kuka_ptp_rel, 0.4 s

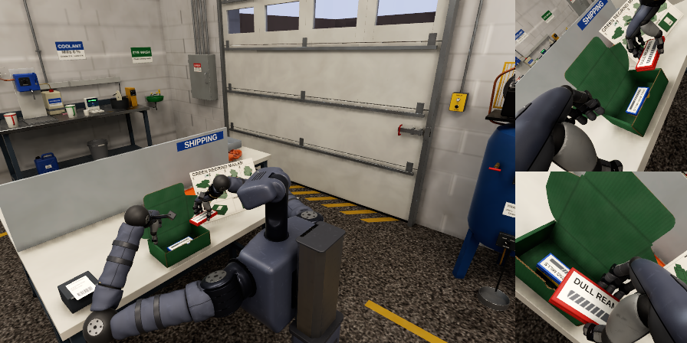R joints 86 34 -65 107 58 -93 58, 564 -93 1000, 4 2 -100, 99 13 4, 48, tips 15 17 124, 21 80 126, 4 80 125, -12 79 122, -28 76 110. L joints 71 55 -31 121 84 -84 19, 481 184 1085, 20 -16 -97, -74 62 -26, 66, tips 15 -6 124, 21 -87 125, 4 -87 125, -13 -88 122, -27 -90 109. Torso joints 581. Base. Camera -480 651 1739, 63 -68 -38, -74 -67 -2

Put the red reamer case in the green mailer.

R: PTP_REL {A1 -0.70, A2 -12.02, A3 -5.40, A4 -18.84, A5 -6.23, A6 4.80, A7 1.23}
R: GRIP(32.7)
R: SET_thumb({thumb_x 1.0, thumb_y 0.1, thumb_z -0.5})
R: SET_ring({ring_x -0.1, ring_y -0.9, ring_z -0.5})
L: PTP_REL {A1 0.24, A2 -0.09, A3 0.00, A4 -0.01, A5 0.06, A6 -0.18, A7 0.11}
L: GRIP(65.9)
SET_torso({t1 -1.0})
